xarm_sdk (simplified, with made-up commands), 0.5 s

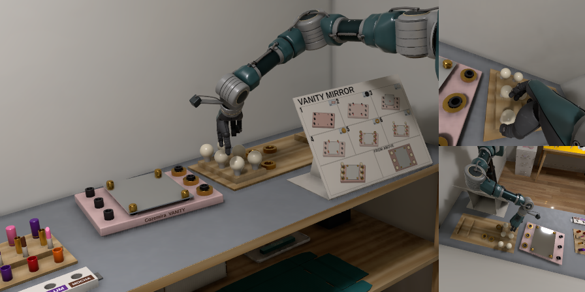R 348 -613 121, 0 0 -100, -45 -89 0, 61, tips 15 9 125, 23 84 126, 6 85 126, -10 40 66, -21 39 60. Base. Camera 1253 728 677, -52 -79 -32, -82 57 -7
arm.set_servo_cartesian([347.6, -612.7, 121.3, 180.0, -0.2, -27.0])
arm.set_gripper_position(537)
arm.move_thumb(14.6, 9.0, 124.6)
arm.move_index(23.3, 84.5, 126.0)
arm.move_middle(5.9, 84.8, 125.6)
arm.move_ring(-9.9, 40.3, 66.2)
arm.move_little(-21.3, 39.0, 59.8)
base.move(0.0, 0.0, 0.0)

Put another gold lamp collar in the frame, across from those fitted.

arm.set_servo_cartesian([214.6, -674.2, 121.4, 180.1, -0.2, -21.8])
arm.move_thumb(14.6, 9.1, 124.7)
arm.move_middle(5.9, 85.0, 125.6)
arm.move_little(-21.1, 39.0, 60.0)
